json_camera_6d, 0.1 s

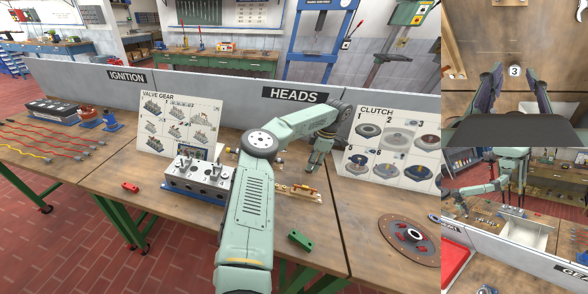R 392 69 727, -1 79 61, 31 -58 75, 46. Base. Head 18 38. Camera 553, 0 -79 -62
{"arm": {"position": [0.392, 0.069, 0.727], "rotation": [-0.950, -0.198, 0.243, 0.313, -0.580, 0.752], "gripper": 0.046}, "base": [0.000, 0.000, 0.000], "head": [0.315, 0.663]}

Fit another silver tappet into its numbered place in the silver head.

{"arm": {"position": [0.392, 0.077, 0.733], "rotation": [-0.950, -0.197, 0.244, 0.313, -0.581, 0.751], "gripper": 0.046}, "base": [0.000, 0.000, 0.000], "head": [0.315, 0.663]}
